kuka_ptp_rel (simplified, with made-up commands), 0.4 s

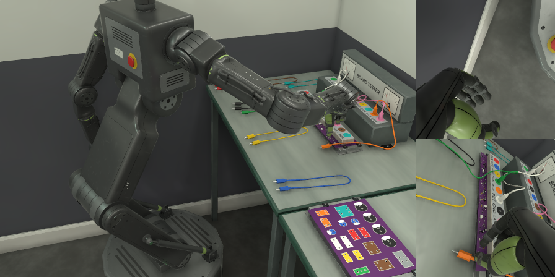R joints 23 76 -35 92 100 -48 -46, 446 -419 872, 4 -4 -100, 72 69 0, 1, tips 15 35 125, 16 58 125, 7 43 74, -10 40 66, -21 39 60. L joints -33 11 -1 44 9 -29 37, -161 303 439, -69 -32 -65, -40 -59 71, 36, tips 15 -21 124, 21 -72 126, 4 -73 125, -12 -73 122, -27 -75 109. Torso joints 446. Base. Camera -649 -1121 1668, 52 65 -55, 77 -63 -1

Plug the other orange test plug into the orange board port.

R: PTP_REL {A1 -0.61, A2 -0.21, A3 0.11, A4 -0.96, A5 1.95, A6 -0.65, A7 -1.52}
R: GRIP(1.0)
L: GRIP(36.6)
